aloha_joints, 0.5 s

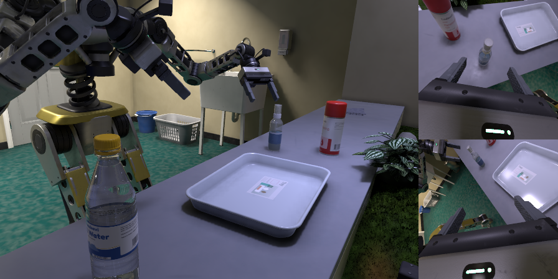R joints 44 38 -23 104 -86 88 -11, 453 -118 261, 8 78 -62, 85 -38 -37, 110. L joints -5 55 17 114 -107 70 -17, 452 363 171, 61 -34 -72, -48 -88 0, 92. Torso joints 386. Camera 890 -602 321, -54 79 -28, 82 58 3
[-0.081, 0.955, 0.292, 1.989, -1.865, 1.218, -0.299, 0.84, 0.767, 0.659, -0.398, 1.817, -1.497, 1.543, -0.186, 1.00, 0.386]

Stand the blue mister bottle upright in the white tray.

[-0.109, 0.940, 0.284, 1.993, -1.923, 1.196, -0.270, 0.84, 0.767, 0.659, -0.398, 1.817, -1.497, 1.543, -0.186, 1.00, 0.386]
